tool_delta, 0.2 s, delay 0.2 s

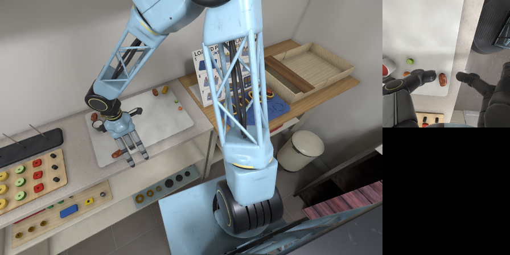R -279 675 405, 0 100 0, 55 0 -84, 42, tips 0 -34 158, 30 125 157, 0 31 160, -30 125 157. Camera 762, 0 82 57, 100 0 0

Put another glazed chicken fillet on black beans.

R433492516500500485499t500500500i500500500m500500500r500499501
